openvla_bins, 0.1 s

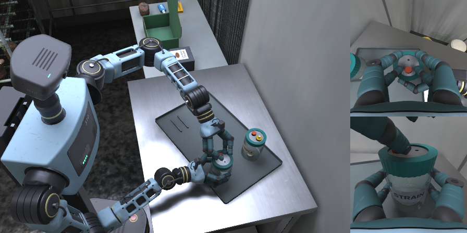R 172 191 1196, 94 -13 31, 30 74 -60, 71, tips 19 -44 131, 19 43 131, -19 44 131, -19 -43 131. L 168 132 1129, 42 90 12, -83 43 -36, 23, tips 19 20 131, 19 -19 131, -19 -20 131, -19 20 131. Base. Camera 1118, -1 -63 -78

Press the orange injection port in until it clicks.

128 128 128 128 128 128 127 128 128 128 128 128 128 128 128 128 128 128 128 128 126 126 129 129 128 53 128 128 128 128 128 128 128 128 128 128 128 128 128 128 128
